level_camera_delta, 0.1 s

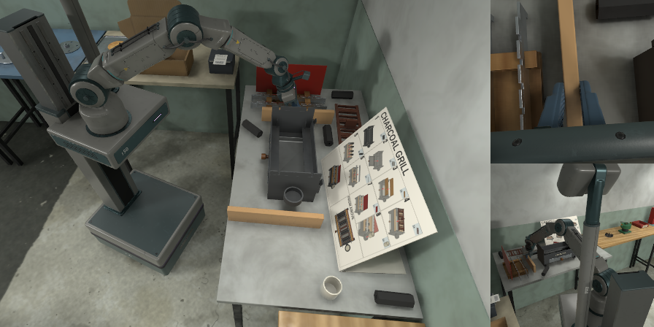R 213 790 937, 47 88 -3, -7 0 -100, 17. Base. Camera 857, 0 77 64, 100 0 0

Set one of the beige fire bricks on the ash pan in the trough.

R500495500500500500483 B500500500
